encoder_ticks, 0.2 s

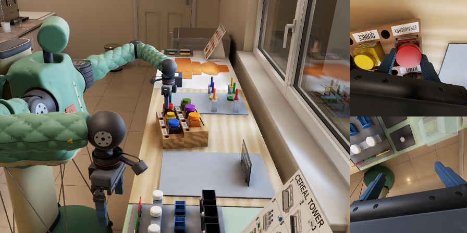R joints 14 110 -7 105 111 -92 12, 564 -686 292, 0 0 -100, 0 -100 0, 110. L joints 95 78 -89 137 94 -93 -124, 511 352 117, 0 0 -100, 7 100 0, 52. Torso joints 498. Base. Camera 825 -1337 860, -14 89 -43, 99 17 2
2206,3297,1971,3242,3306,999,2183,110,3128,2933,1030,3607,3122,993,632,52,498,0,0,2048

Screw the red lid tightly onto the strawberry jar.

2207,3297,1970,3242,3305,999,2183,110,3133,2933,1024,3608,3122,994,337,42,498,0,0,2048
